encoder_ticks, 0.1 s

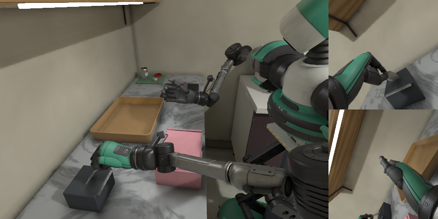R joints 90 87 -119 136 120 65 48, 482 -249 217, 73 61 30, 65 -76 -2, 0, tips 64 96 80, 23 80 105, 5 84 111, -13 78 105, -32 68 91. L joints 107 36 -119 90 -8 -38 117, 722 99 150, 68 -16 -72, -70 16 -70, 0, tips 15 -36 124, 17 -48 124, 6 -44 67, -10 -42 59, -22 -41 54. Torso joints 224. Base. Camera 523 535 564, -2 -88 -48, -100 5 -5
3066,3037,690,3594,3417,2790,2591,0,64,96,80,23,80,105,5,84,111,-13,78,105,-32,68,91,3267,2461,696,3067,1952,1614,3381,0,15,-36,124,17,-48,124,6,-44,67,-10,-42,59,-22,-41,54,224,0,0,2048

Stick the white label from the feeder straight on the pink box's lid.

3067,3038,690,3594,3417,2790,2590,0,64,95,80,23,81,105,5,84,111,-13,78,105,-32,68,91,3290,2455,693,3060,1984,1626,3364,0,16,-41,123,18,-44,123,6,-44,67,-10,-42,59,-21,-40,54,223,0,0,2048
